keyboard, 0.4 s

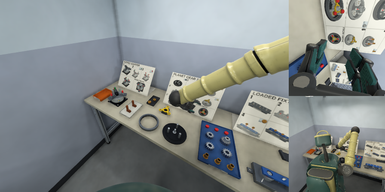R 338 482 528, 71 59 39, 51 -81 30, 57. Head 23 37. Camera 656, 0 60 80, 100 0 0

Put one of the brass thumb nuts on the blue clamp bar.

> d74 s27 e6
